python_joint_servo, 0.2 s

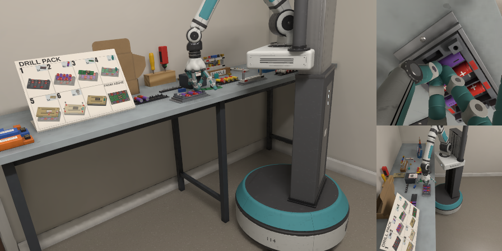R joints -38 26 123 1 31 -33, 405 270 862, 1 1 -100, 34 94 1, 0, tips 0 -8 147, 102 -33 138, 6 2 149, -6 2 150, -101 -33 138. Torso joints 668. Base. Camera -370 1470 1183, 54 -77 -34, -83 -55 -8
arm.servo_j([-0.659, 0.447, 2.140, 0.010, 0.542, -0.579])
arm.gripper.move(0.000)
arm.move_thumb(0.000, -0.008, 0.147)
arm.move_index(0.102, -0.033, 0.138)
arm.move_middle(0.006, 0.002, 0.149)
arm.move_ring(-0.006, 0.002, 0.150)
arm.move_little(-0.101, -0.033, 0.138)
torso.move(0.668)
base.move(0.000, 0.000, 0.000)

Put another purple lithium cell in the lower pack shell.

arm.servo_j([-0.659, 0.453, 2.142, 0.002, 0.541, -0.573])
arm.move_thumb(0.000, -0.007, 0.145)
arm.move_index(0.102, -0.034, 0.138)
arm.move_middle(0.003, 0.003, 0.147)
arm.move_ring(-0.003, 0.003, 0.149)
arm.move_little(-0.103, -0.033, 0.137)
